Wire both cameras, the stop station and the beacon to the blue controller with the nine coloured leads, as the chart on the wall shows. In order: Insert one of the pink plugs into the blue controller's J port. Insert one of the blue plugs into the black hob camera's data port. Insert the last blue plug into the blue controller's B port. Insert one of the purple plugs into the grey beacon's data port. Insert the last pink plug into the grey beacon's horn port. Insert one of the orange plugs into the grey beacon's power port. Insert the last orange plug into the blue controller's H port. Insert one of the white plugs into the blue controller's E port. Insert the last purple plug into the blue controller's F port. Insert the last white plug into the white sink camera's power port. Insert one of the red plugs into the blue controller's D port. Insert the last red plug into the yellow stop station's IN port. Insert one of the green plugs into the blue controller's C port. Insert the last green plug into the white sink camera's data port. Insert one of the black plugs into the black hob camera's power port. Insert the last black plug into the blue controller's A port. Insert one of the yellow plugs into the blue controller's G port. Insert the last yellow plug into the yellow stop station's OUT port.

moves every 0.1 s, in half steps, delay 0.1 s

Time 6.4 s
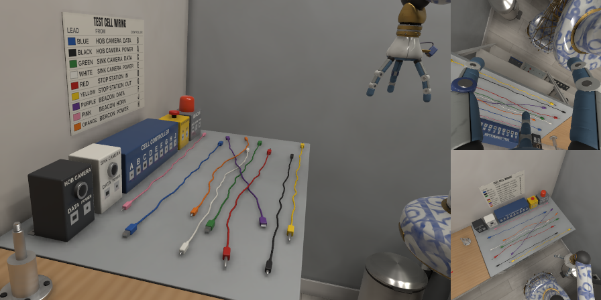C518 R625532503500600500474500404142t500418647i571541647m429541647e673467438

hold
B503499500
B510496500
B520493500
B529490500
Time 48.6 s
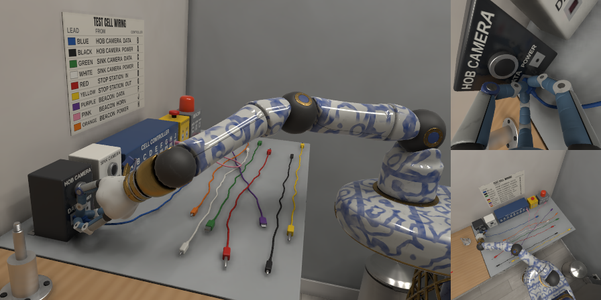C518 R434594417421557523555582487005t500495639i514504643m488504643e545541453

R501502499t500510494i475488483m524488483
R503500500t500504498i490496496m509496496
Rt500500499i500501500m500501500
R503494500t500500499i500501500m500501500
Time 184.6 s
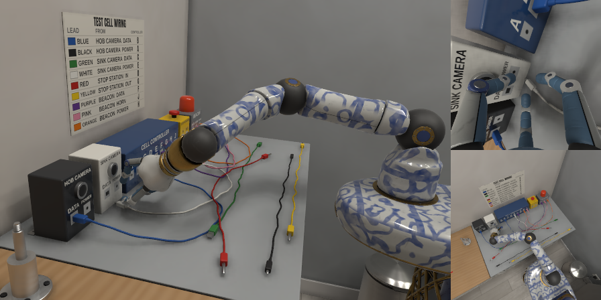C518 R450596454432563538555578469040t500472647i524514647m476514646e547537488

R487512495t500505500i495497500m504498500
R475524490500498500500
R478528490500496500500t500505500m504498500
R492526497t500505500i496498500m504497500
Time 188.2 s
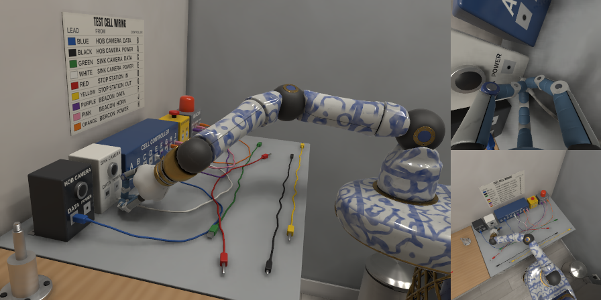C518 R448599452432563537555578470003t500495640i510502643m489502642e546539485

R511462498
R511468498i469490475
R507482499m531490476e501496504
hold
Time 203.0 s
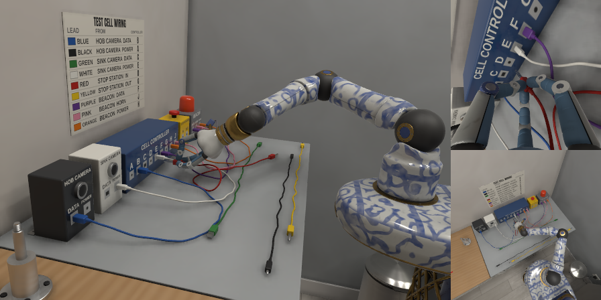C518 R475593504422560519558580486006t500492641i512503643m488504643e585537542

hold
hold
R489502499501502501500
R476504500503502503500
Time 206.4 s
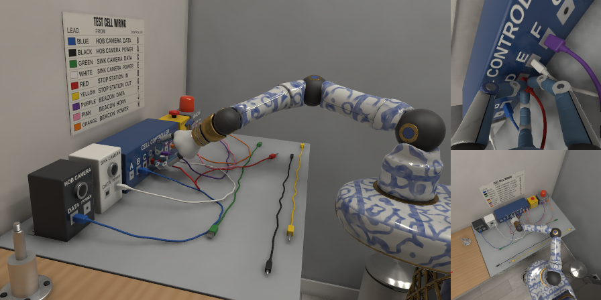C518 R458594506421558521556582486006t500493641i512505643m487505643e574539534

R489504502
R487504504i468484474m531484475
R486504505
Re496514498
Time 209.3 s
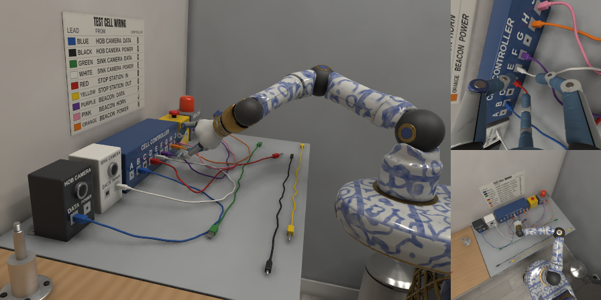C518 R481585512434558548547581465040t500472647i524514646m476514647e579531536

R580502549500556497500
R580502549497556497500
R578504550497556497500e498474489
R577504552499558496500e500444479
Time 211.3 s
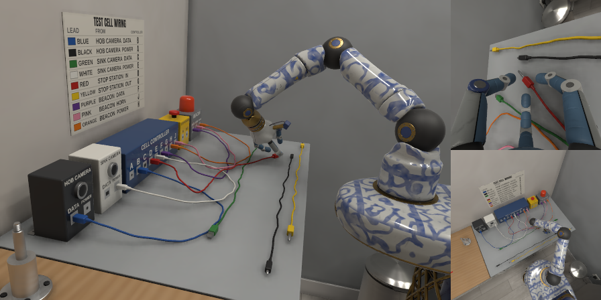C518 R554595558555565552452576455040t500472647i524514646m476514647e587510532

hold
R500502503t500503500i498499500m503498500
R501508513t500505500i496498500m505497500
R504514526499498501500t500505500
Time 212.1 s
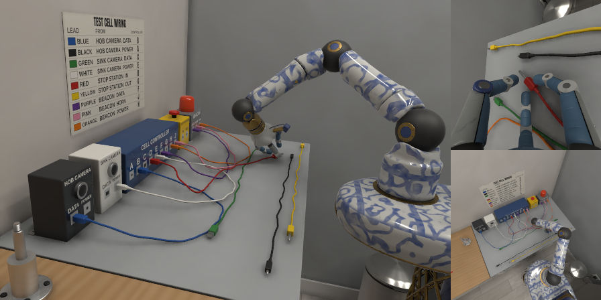C518 R555600563555566552452575455024t500480645i517510645m483510645e588513534

R499516501
R500514500
hold
R501506501t500502500i498501501m501501501
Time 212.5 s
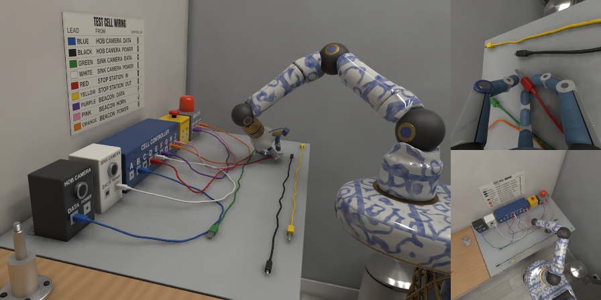C518 R555603563554566552452575455025t500478647i518508646m482508646e587514534

R501506501t500505498i494500498m506500498
Rt500511495i487495494m513495494
R501506501t500515493i481492490m519492490
R501504501t500497502i503504503m497504503
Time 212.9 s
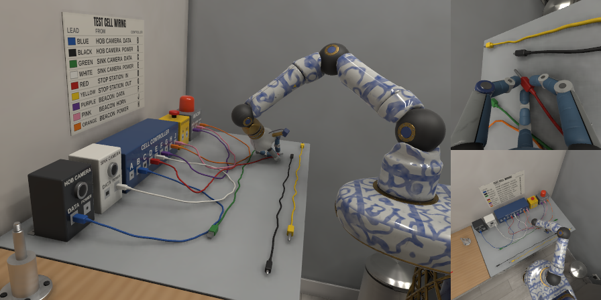C518 R555603563554566552452575455013t500486644i513505644m487505644e586515535

R500502500i505507504m495507504
Rt500494503i501505502m499505502
Rt500505497i491499496m509499496
R500506500t500513493i484494491m516494491
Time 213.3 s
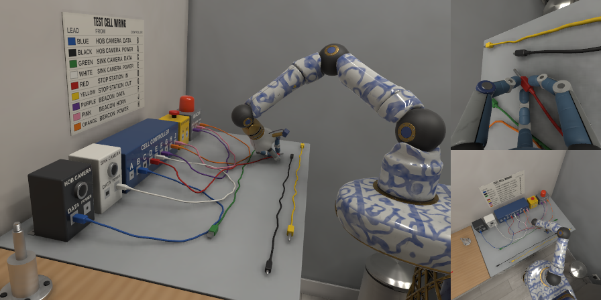C518 R555603564554566552452575455017t500482646i514505645m486505645e586515534

Rt500512495m515495492
R501504499t500507497
R501504499
Rt500509496i482494490m518494490
R500506500t500518490i472489480m528489480
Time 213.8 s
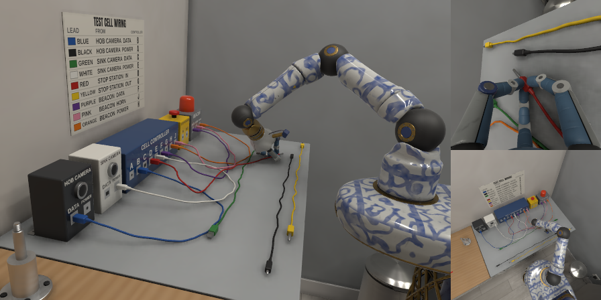C518 R555604563555565552453576455009t500488643i513503644m488503643e586515535

Rt500521487i468487475m532487475
Rt500521486
R500504500t500521486i468487475
R500500500i468488475
R501496499
R501492499e508498503
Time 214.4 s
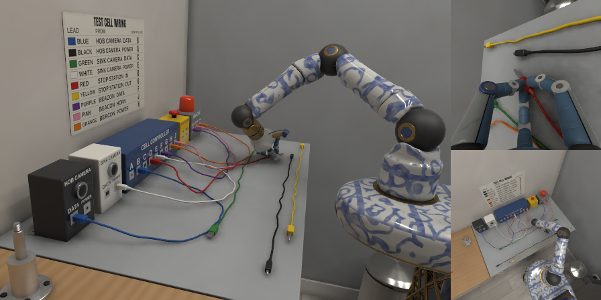C518 R555603564555565552453576455007t500490642i512502643m488502643e586515534

R499488499t500518488i468487474m532487474
R500482500
R500476500
R500468500
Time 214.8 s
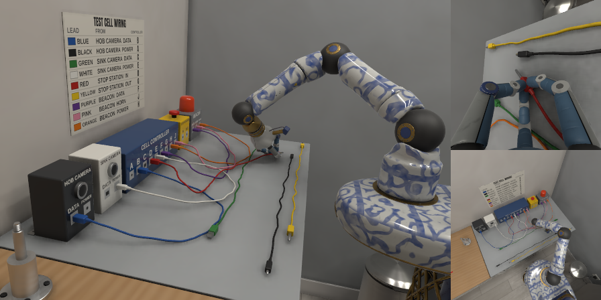C518 R555600563554566552452575455006t500492641i512503644m488503643e588513534

R500462500t500516489i467487473m533488473
R500462500
R500468500
R501480501
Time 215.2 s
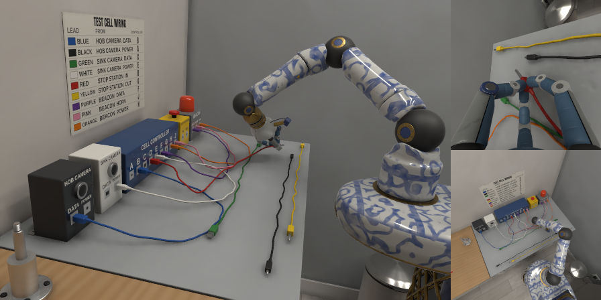C518 R555592563554566552452575455006t500492641i512503644m488503643e590508532

hold
R500500500
Rt500515490i466488473
hold
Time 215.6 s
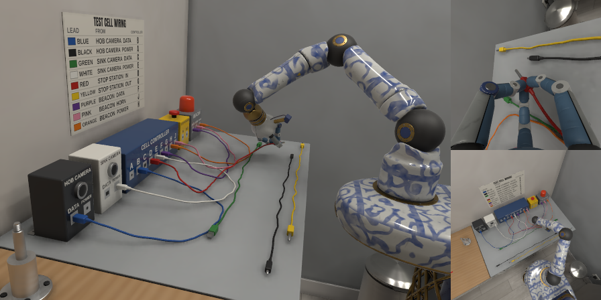C518 R555591563554566552452575455006t500492641i512503644m488503643e590507532

hold
R492492500500490500500
R482482501501478499500m534489473e504488496
R472478502501468499500
R464480503501462499500
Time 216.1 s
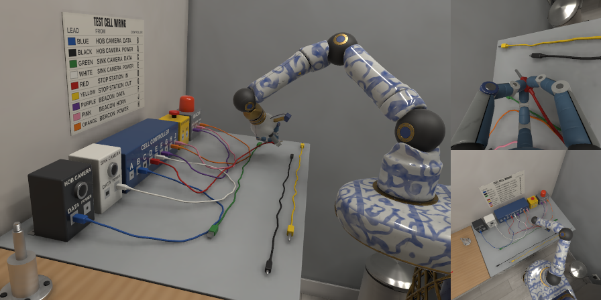C518 R552589564549565558458576450006t500492641i512503644m488503643e591505531

R462484502501458499500t500515491i465489472m534489472
R460488501501454501500t500514491
R462492502501452501500
R462496502503452500500e520486498
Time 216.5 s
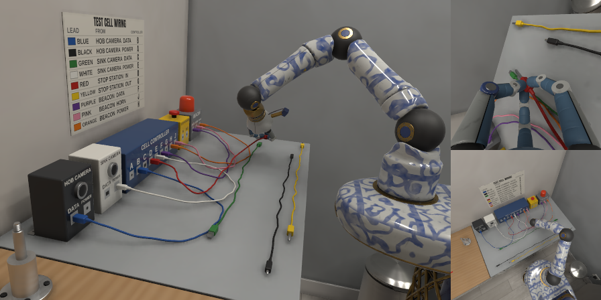C518 R544586565531565570474576441006t500492641i512503644m488503643e592501529

R460500504503452500500i465488471m535489471e521490502
R460500504501454501500t500513492e524488503
R462498502501454501500e527486503
R463500504501452501500
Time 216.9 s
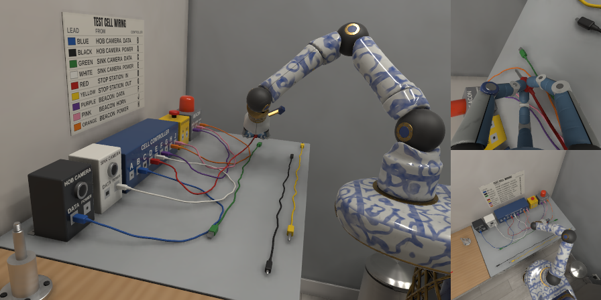C518 R534586566502563577498578437006t500492641i512503644m488503643e598498529

R462500505501452501500
R462500505501452501500
R462500505501452501500i464489470
R463502507501452501500m535489470
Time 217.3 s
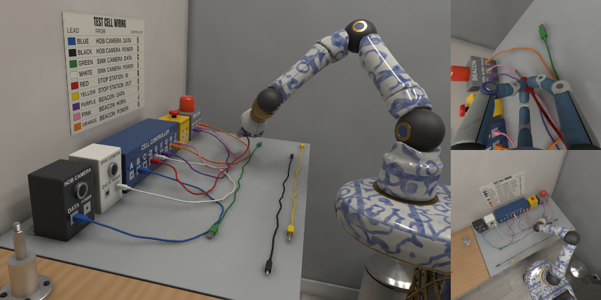C518 R526586567478562575518578440006t500492641i512503644m488503643e602496530

R463502507501452501500t500512493
R460502507501452504500m536489470e538512524
R461504508501452504500
R460504509500452503500
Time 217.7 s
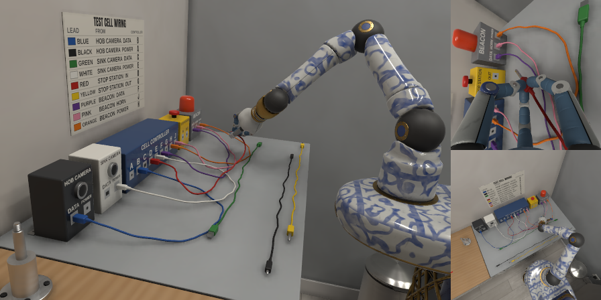C518 R516586567453561564537579451006t500492642i512503644m488503643e609497533

R457504509500452503500
R456506511501452504500
R456508511501454504500
R454512512500458503500t500511494
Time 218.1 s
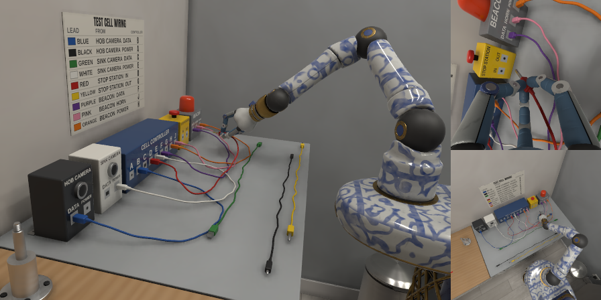C518 R506588569433560544551580468006t500492642i512503644m488503643e613501538

R453518513500464503500
R453520513500472503500i463489469
R457520512499480501500m536489469
R463518510499486501500
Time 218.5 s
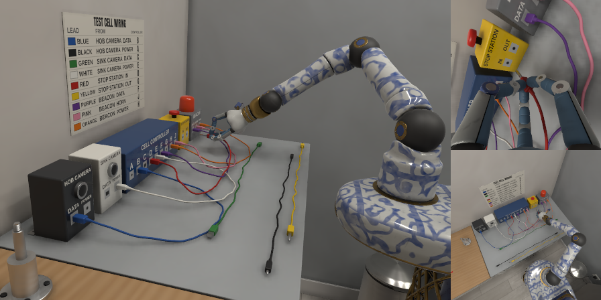C518 R496591570423559525557580482006t500492642i512503644m488503643e610509542

R478510506i464489470m536489470
R494502503
R500500500501500501500
R500500500t500510494i463489469m536489469
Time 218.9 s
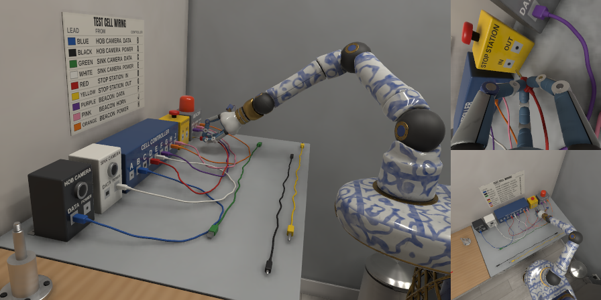C518 R491593571422559519557581486006t500492642i512503644m488503643e606513543

hold
Ri463490469
Rm536490470
R493500501
R482502501t500510495i464490470
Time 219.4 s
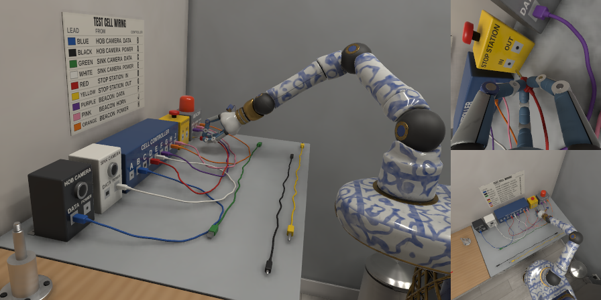C518 R491594571421559519557581486006t500492642i512503644m488503643e607513543

R472504499499500501500t500509495
R469504499500500503500
R473502500i463490469m537490469
R477500502
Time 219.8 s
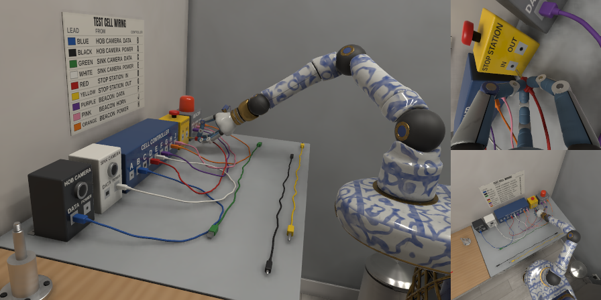C518 R485594572421558519556582486006t500492642i512503644m488503643e601515542

R483500502m536490470
R487500501i464491470m536491470
R491500502
R491498502i463490470
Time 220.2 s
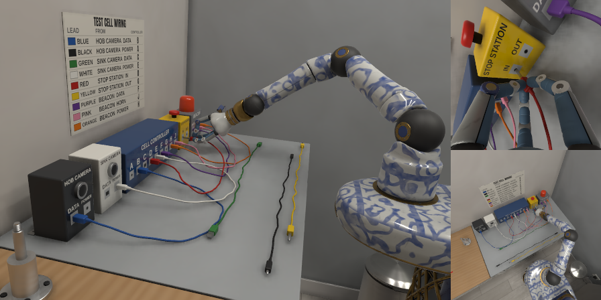C518 R481594572421558519556582486006t500492642i512504644m488504643e598516541

R493500501t500508496
R496500501i463491470
hold
hold
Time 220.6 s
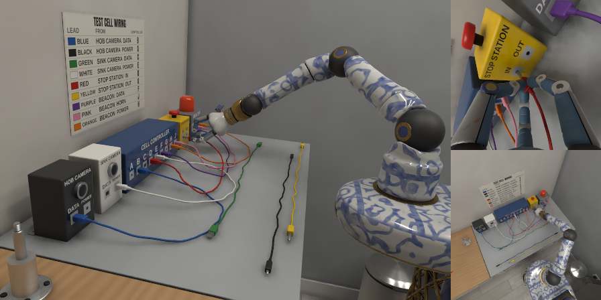C518 R480594572421558519556582486007t500492642i512504644m488504643e597516541

R496500501
R491500502
R489500502
R487500504t500507496
R484500504
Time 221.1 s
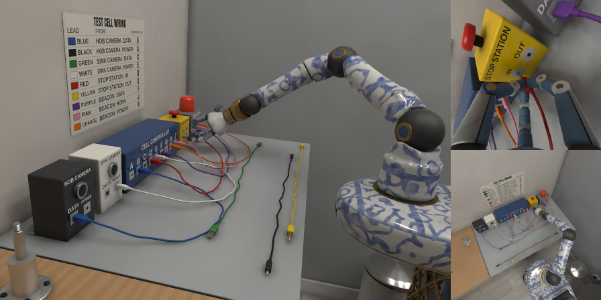C518 R479594573421558519556582486006t500492642i512504644m488504643e595516540

R486500502
R493500501
Rt500506497m537491470
hold
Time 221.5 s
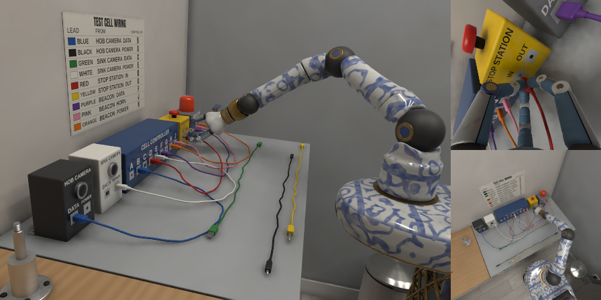C518 R477594573421558519556582486006t500492642i512504644m488504644e593516539

hold
R489500502i463491470
R483500505
R480500505t500505498
R477500505
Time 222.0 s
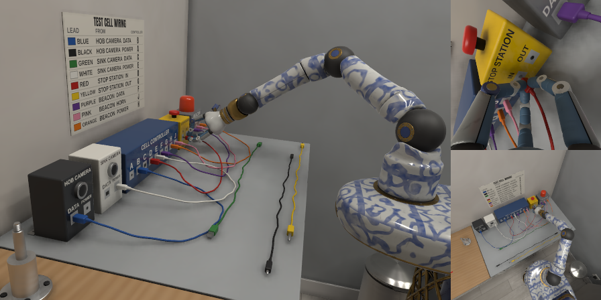C518 R477594573421558519556581486006t500493642i512505644m488505644e592516539

R477502505t500516487i469484474m531484474
R484500504t500517487
R489502502t500516488
R487506504
